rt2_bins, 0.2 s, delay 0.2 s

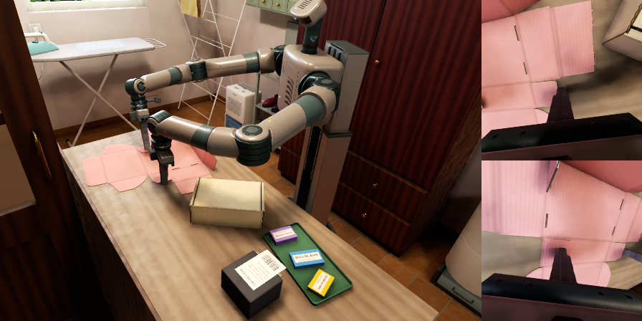R 742 2 21, -9 36 -93, -24 90 37, 0. L 674 261 19, 2 -9 -100, -26 96 -10, 0. Base. Camera 637 1254 767, -21 -81 -55, -98 21 6

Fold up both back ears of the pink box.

0 128 128 128 128 128 128 255 132 113 138 112 125 129 255 128 128 128
